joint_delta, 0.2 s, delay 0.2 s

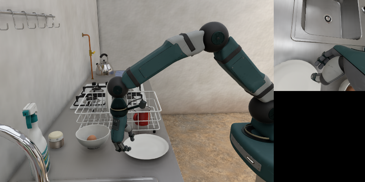R joints 0 35 89 57 -50, 568 -16 991, -39 -46 -80, 52 61 -60, 22, tips 15 28 124, 23 65 125, 6 66 125. Torso joints 648. Camera 556 709 1435, -3 -95 -30, -100 3 -2

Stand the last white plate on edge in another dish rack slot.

R495504506489502501t500500500i500500500m500500500
